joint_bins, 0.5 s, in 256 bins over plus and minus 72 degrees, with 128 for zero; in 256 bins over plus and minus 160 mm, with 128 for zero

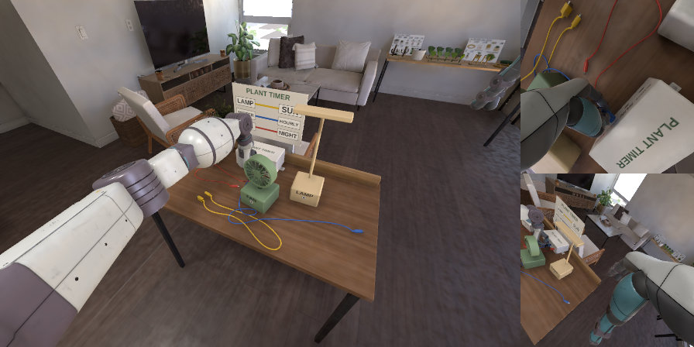R joints 86 80 -28 126 83 -96 41, 535 -396 515, 1 0 -100, 100 0 1, 119, tips 21 -14 152, 30 130 154, 6 130 155. L joints 88 16 -67 47 75 -77 166, 958 65 63, 51 -57 -64, 58 -32 75, 0, tips 24 -70 143, 31 -93 157, 9 -54 93. Torso joints 495. Base. Camera 189 7 670, 75 5 -66, 7 -100 0

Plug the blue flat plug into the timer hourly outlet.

128 128 128 128 128 128 128 255 128 128 128 128 128 128 128 128 128 129 127 127 124 132 128 123 1 128 128 128 128 128 128 128 128 128 128 128 128 128
